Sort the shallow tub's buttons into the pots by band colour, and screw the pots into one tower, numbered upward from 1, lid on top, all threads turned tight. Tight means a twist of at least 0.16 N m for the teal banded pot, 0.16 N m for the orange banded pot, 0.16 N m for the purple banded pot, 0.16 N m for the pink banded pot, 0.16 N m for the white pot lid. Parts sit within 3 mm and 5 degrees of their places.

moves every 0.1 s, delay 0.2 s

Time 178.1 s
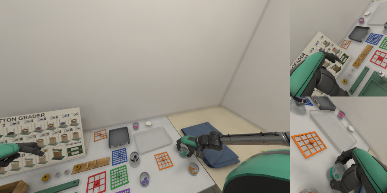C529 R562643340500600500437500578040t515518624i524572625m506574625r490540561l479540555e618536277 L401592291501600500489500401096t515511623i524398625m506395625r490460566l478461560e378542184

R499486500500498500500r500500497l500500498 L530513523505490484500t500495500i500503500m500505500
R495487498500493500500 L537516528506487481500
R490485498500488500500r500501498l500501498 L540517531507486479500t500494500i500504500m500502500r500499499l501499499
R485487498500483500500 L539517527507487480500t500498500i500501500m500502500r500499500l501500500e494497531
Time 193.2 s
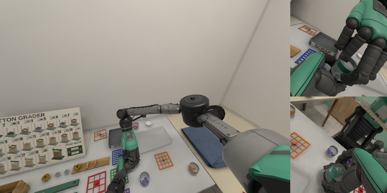C529 R487629329500600500533500406047t515514624i524576625m506576625r490540566l479539560e546553322 L488643330569540560566500425031t515479624i523435625m506430625r490457556l478458551e421608218

Ri500496500m500499500
Ri500496500
Ri500498500
Rt501509499i500497499m500495498l500500499
Rt501518497i499494498m499490497r500500498l500500498
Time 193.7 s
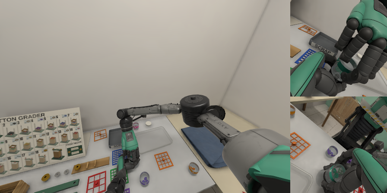C529 R487629328500600500533500406044t515512624i524570625m507573626r490540566l479539560e546553322 L488643330569540560566500425031t515479624i523435625m506430625r490457556l478458551e421608218

Rt502525495i499490497m499487496r500500497l501500497
R500500500500501500500t502524496
R500500500500509500500t502524496i499489498r500500497l501501497
R499500500500521500500m500487497r500500497
R499500500500535500500l500500498
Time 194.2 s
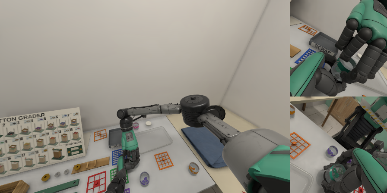C529 R487629329500600500532500405040t515515624i524570625m506572625r491540563l479539557e546553322 L488643330569540560566500425031t515479624i523435625m506430625r490457556l478458551e421608218

R499501501500547500500i498488497m500487496r500500497l500500498e537500498
R499501501500553500500
R499501502501554500500r500501497l500501498
R500501502501554500500e548495490
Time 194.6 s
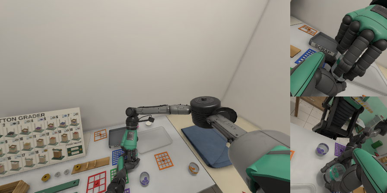C529 R487629329500600500479500402040t515516624i524570625m506572626r491540560l479539554e556554322 L488643330569540560566500425031t515479624i523435625m506430625r490457556l478458551e421608218

R500501503501554501500
R501501503501553501500r499501499l500501499e540488488
R502502503501551500500
R502502503501545500500
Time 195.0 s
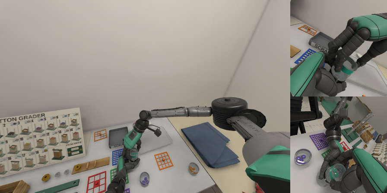C529 R486629329500600500418500443040t515516624i524570625m506572625r491540557l479540552e574553318 L488644331569540560566500425031t515479624i524435625m506430625r490457556l478458551e421608218

R502502502500539500500r500501499l500501499
R502502502500534500500
R503502502500533499500
R503502501501534499500t500522496r500502499
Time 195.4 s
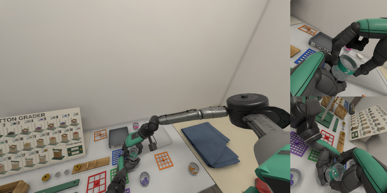C529 R486629330500600499400500500040t516516624i524570625m506572626r490541556l478542551e584547314 L488643330569540560566500425031t515479624i524435625m506430625r490457556l478458551e421608218

R502502501501535499500
R502502501501538499500
R503502502501545499500
R503502502501552499500e483522505
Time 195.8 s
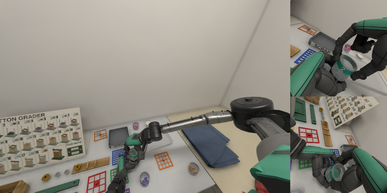C529 R486629330500600499411500546040t515516624i524570625m506572626r490543555l478542551e587549312 L489643330569540560566500425031t515479624i524435625m506430625r490457556l478458551e421608218

R503501501501555499500
R503502501501555498500
R503502501500555498500e457523509
R503501500500551498500 Lt502466489i497516494m500519492
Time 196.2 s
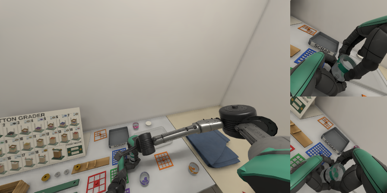C529 R487629330499600500463500593040t515516624i524570625m506572626r490543555l478542551e581558314 L489643330569540560566500425031t515479624i524435625m506430625r490457556l478458551e421608218

R503501499501541498500
R503501499500529498500t505523495
R503501499500515498500
Rt508524495
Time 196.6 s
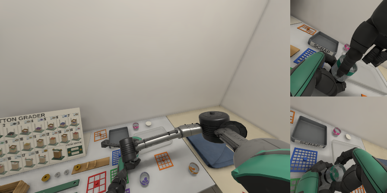C529 R487630330499600500525500597040t510516624i524569625m507572626r490543555l478542551e566567316 L489643330569540560566500424031t514479624i523436625m507431624r490457556l478458551e422608218

hold
Rt510524495
R501501499
R498500500e495498502
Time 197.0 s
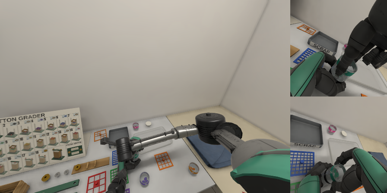C529 R487630330499600501533500595040t510515624i525569625m507572626r490543555l478542551e563569316 L489643330570540560565500424031t513479624i523436625m507431624r490457556l478458551e421608218

R497499501t506515498i498493498m499492497e494497503
R498499501t500503500i500499500m500499500
Rt496500500i500501500m500502500 Lt505469490i499513496
Rt496499500i500501500m501502500
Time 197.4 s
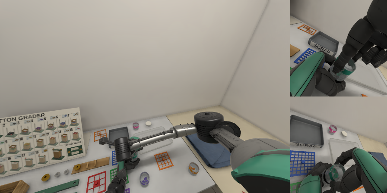C529 R486629330500600500533500594041t515514624i524569625m506571625r490543555l478542551e561568317 L489643330569540560565500424027t514477623i522437624m507432624r490457556l478458551e421608218

Rt497499500i500502500m500503500
Rt498499499i500503500m500503500
Rt500495499i500511500m500509500r500498502l500499502
Rt502495500m500508500r500499504l500499503
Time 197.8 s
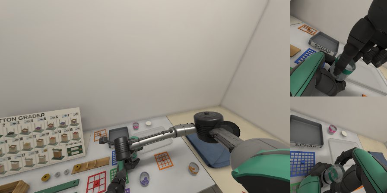C529 R486629330500600500533500594046t511512624i525571625m507574625r490543555l478542551e561568317 L488643330569540560566500425027t515476623i523437624m507432624r490457556l478458551e421608218

Rt503498500i499508500r500498507l501498506
Rt503502501l500499504
R499498500t502504500r500499503l500500503
R499494500r500500502l500500502
